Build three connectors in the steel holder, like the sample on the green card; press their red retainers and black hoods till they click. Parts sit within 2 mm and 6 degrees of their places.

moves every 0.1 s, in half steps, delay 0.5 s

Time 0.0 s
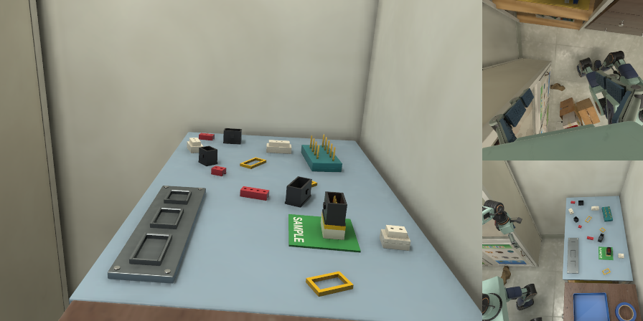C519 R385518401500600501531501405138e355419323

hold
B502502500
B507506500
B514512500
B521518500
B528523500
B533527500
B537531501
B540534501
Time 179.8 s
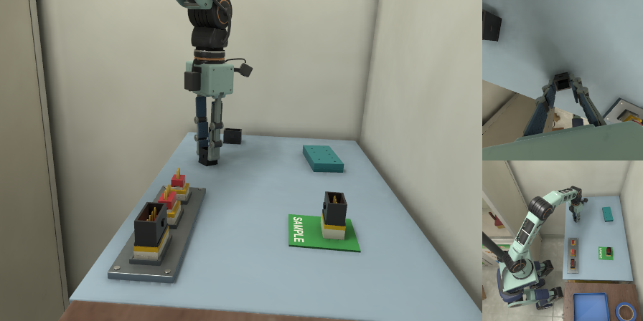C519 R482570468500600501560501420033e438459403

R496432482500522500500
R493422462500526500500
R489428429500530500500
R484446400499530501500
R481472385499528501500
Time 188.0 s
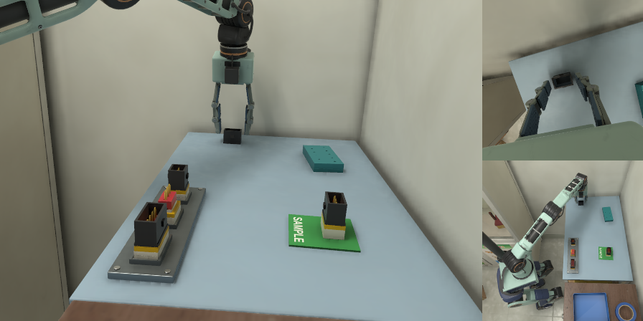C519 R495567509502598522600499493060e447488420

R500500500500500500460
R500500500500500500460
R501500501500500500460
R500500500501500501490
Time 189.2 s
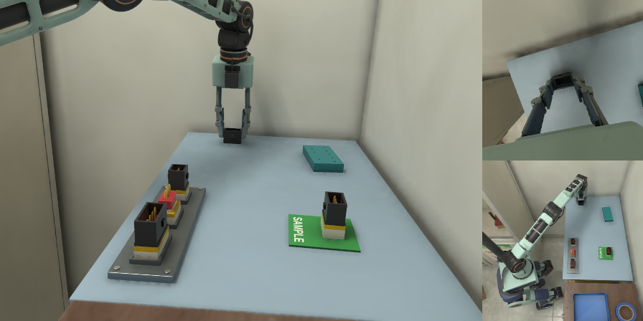C519 R495569510502598522600499493044e448489421

R497454494500518500500
R494430480500528500500
R493424462499534501500
R489430432499536501500
R481446405499536501500
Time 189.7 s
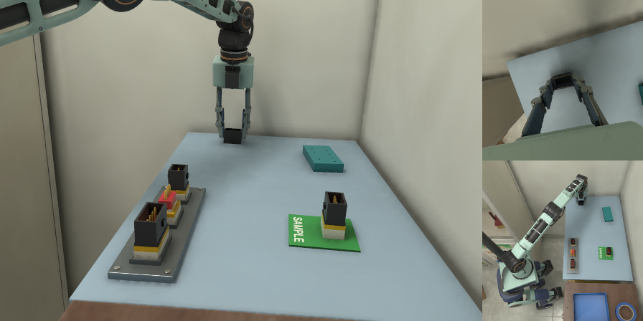C519 R495569509502598522600500492044e448489420

R478470386500538500500
R477488384499536501500
R474498381497536503500
R474500381497536503500
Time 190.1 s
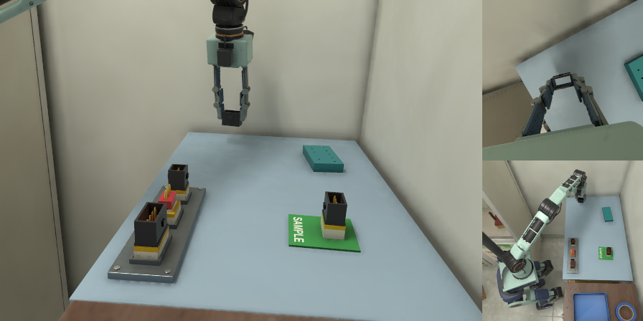C519 R494555504506597521596500471044e444477416

R476500380497538500500
R477500381497536500500
R476500386499536501500
R476500383499536501500
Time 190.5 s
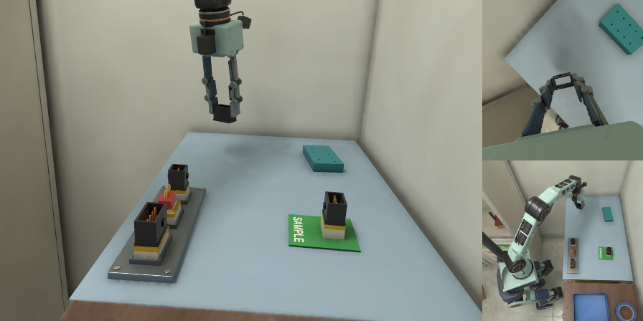C519 R489549480512597519584500446044e435455399

R476498386497536503500
R477500384497536503500
R477500384499536501500
R477500384499536501500
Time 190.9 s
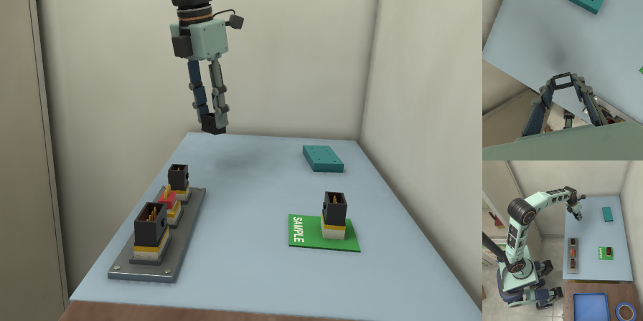C519 R484549454517597515566500425044e423442386

R476500383499538501500
R477502387499538501500
R480506401499536501500
R484508419497534500500
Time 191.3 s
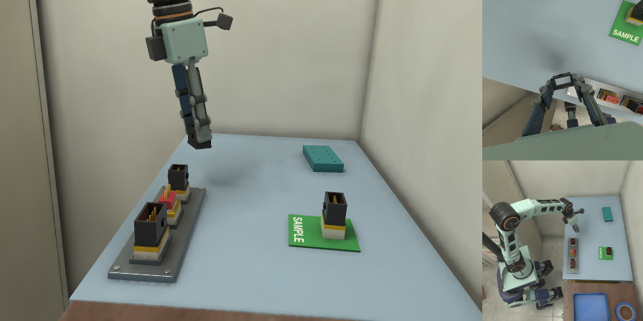C519 R479549429520597510543501410044e409435375

R489512443497530500500
R493514465499524501500
R497510483499512501500
hold
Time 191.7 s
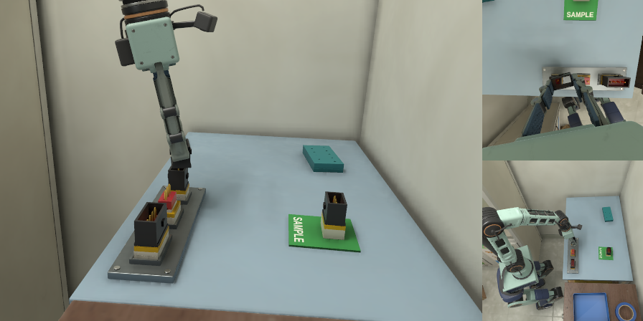C519 R474549404522597505516502401044e396432367

hold
hold
R500510500
R500520500
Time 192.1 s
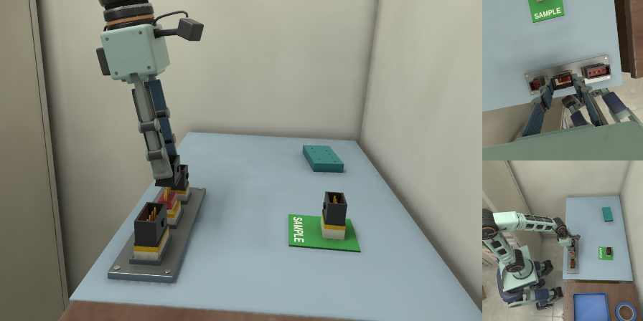C519 R472552393522598500496501400044e391432365

R500522500499502499500
R500520500
R500518500500500500500
R500516500
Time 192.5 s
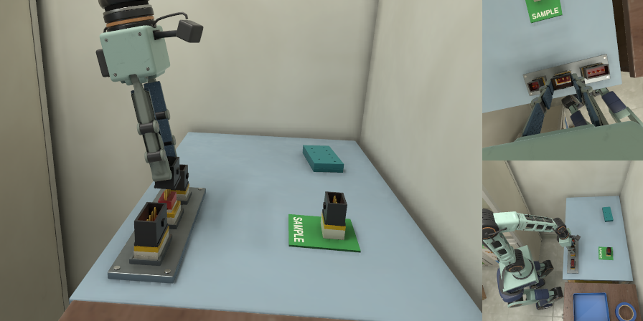C519 R472552393522598500496501400044e392432365

R500514500
R500520500
R500526500
R500516500
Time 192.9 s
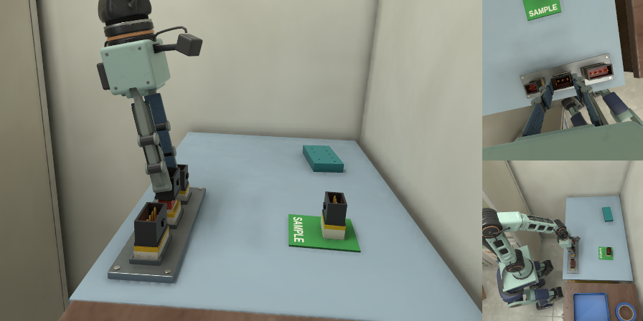C519 R472557393522598499495500400044e395432366

hold
R500504500
hold
hold
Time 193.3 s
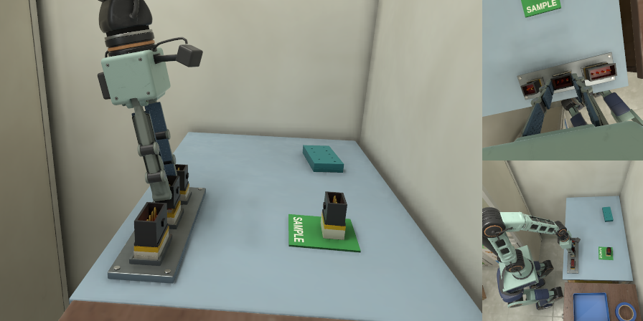C519 R472560393521598499495500400044e397432366

R500508500
R501514499
R501518499
R501520499
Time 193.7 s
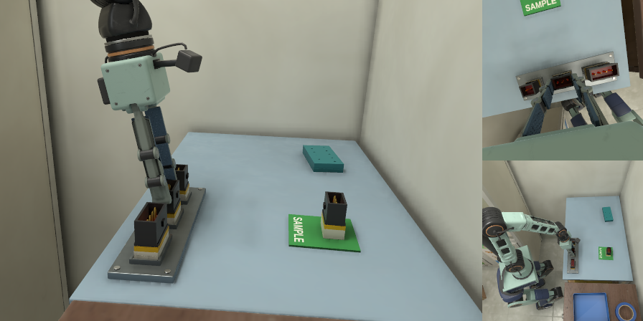C519 R472561393522598499495500400044e399432367

R503520500
hold
R501514499
R501508499
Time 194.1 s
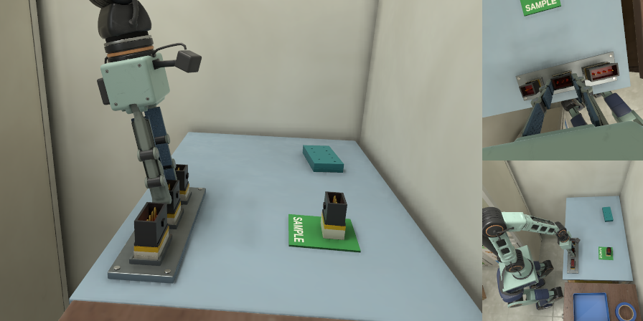C519 R472562393522598499495500400044e399432367

R501506499
R503502500
hold
hold
R501502499500500500512
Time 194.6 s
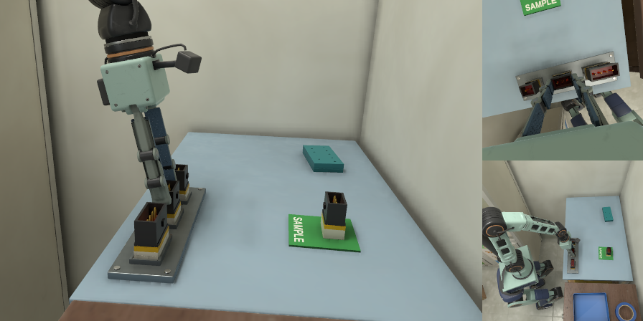C519 R472562393522598499495500400044e399432367

hold
hold
hold
hold
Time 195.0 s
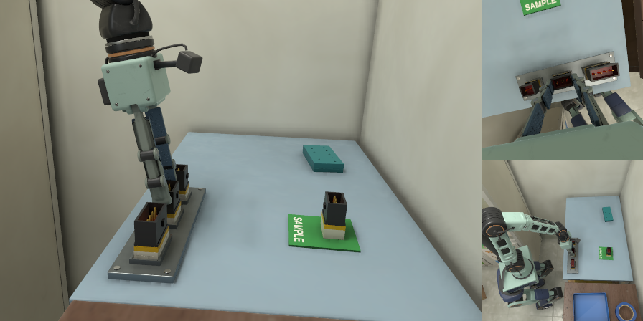C519 R472562393521598499495500400044e399433367

hold
hold
R500496500
R500472500
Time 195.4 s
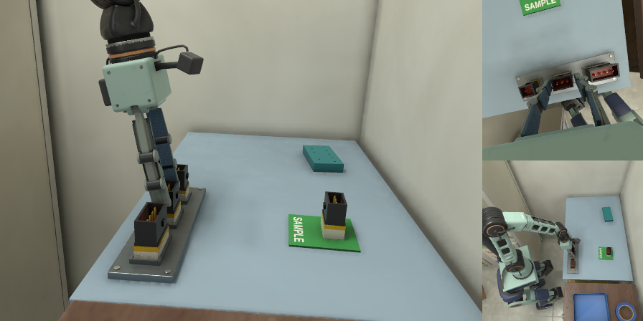C519 R472562393521598499495500400056e399433367

R500448500
R499460501
R501486501
R501502501500500500500
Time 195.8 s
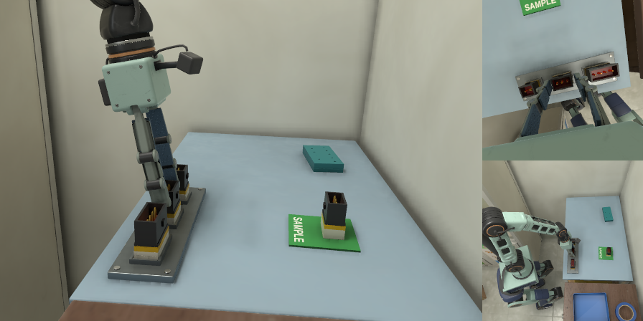C519 R472562393521598499495500400056e399432367

hold
hold
R500484500500500500540
R500454500500500500540e473498482
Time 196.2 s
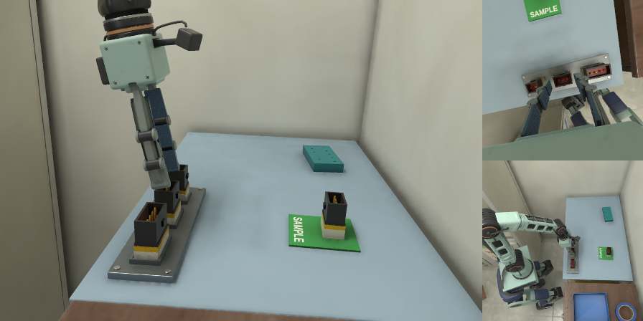C519 R472554393522598499495500400056e393432365

R500430500500500500540e465498470
R499424501500500500540
R501434499500500500531
R501450499
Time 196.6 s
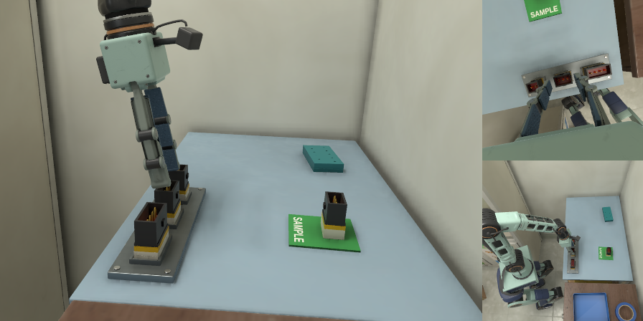C519 R472554393522598499495500400056e393432365

R500470500
R500488500
hold
hold
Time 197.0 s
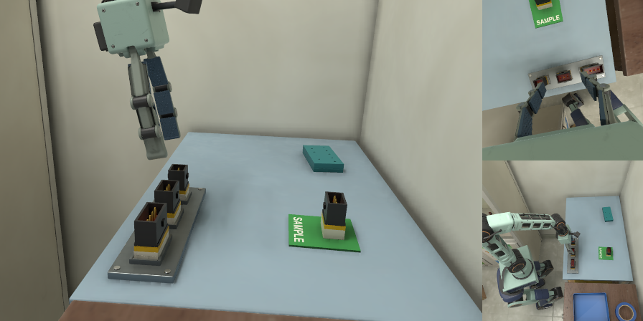C519 R472542393522597499496500400093e386431360

hold
hold
hold
hold
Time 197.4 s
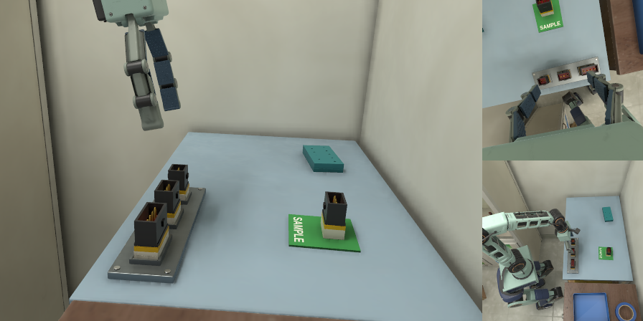C519 R472534393522598499496500400110e383432358

hold
hold
hold
hold
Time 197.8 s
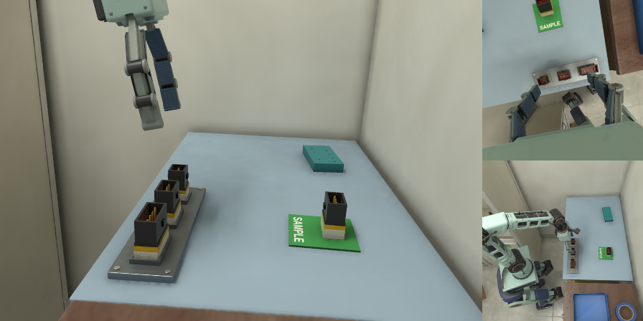C519 R472534393522598499496500400110e383432358

hold
hold
hold
hold
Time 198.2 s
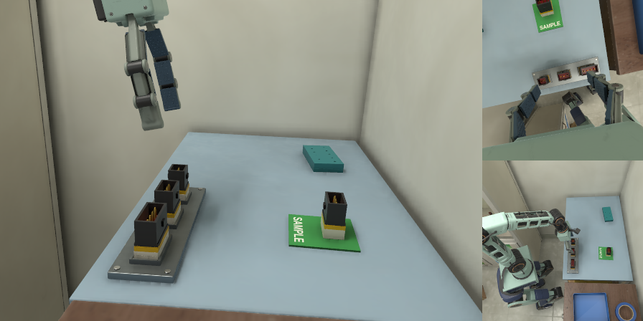C519 R472534393522598499496500400110e383432358

done
